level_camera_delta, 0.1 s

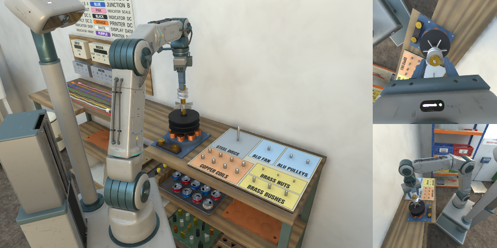R -32 396 1047, 0 100 0, 10 0 99, 46. Base. Camera 668, -2 49 87, 100 4 0

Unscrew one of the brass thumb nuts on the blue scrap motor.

R500508500501500500500 B500500500
